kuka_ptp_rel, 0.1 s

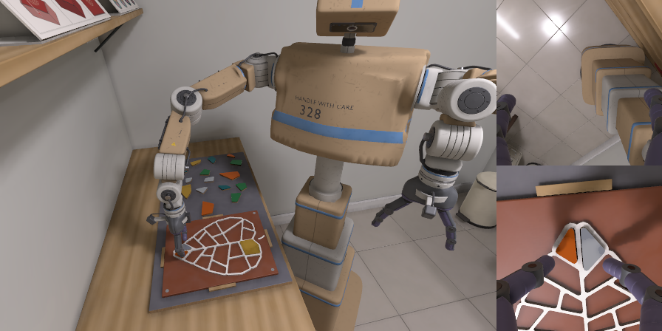R joints 82 26 -120 57 -57 11 -87, 465 -335 61, 0 0 -100, -83 -56 0, 49, tips 0 -33 146, 0 32 147. L joints 119 40 -111 125 -76 16 -96, 324 262 284, 0 0 -100, 0 -100 0, 126, tips 0 75 146, 0 -74 147. Torso joints 628. Base. Camera 868 157 753, -72 -42 -55, -49 87 -3

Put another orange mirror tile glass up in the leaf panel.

R: PTP_REL {A1 -0.61, A2 3.95, A3 2.51, A4 6.05, A5 -1.17, A6 -3.90, A7 7.99}
R: GRIP(49.8)
L: PTP_REL {A1 -0.01, A2 0.01, A3 -0.01, A4 -0.03, A5 0.00, A6 0.00, A7 -0.05}
